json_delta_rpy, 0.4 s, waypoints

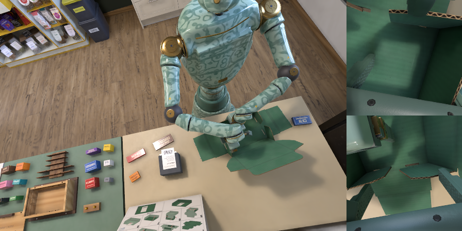R 487 -131 97, -10 -1 -99, 99 2 -10, 110. L 412 -63 17, -1 -20 -98, -100 -2 2, 95. Base. Camera 687 -323 1061, -43 -3 -90, 31 93 -19

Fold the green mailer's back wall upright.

{"right": {"position": {"x": -31.6, "y": 0.1, "z": -10.0}, "rotation": {"roll": -0.2, "pitch": -0.1, "yaw": 0.1}, "grip": 0.92}, "left": {"position": {"x": 2.4, "y": 1.2, "z": -9.8}, "rotation": {"roll": 0.1, "pitch": 1.9, "yaw": -0.2}, "grip": 0.87}, "base": {"forward": 0.3, "left": -0.2, "turn_left": 0.0}}
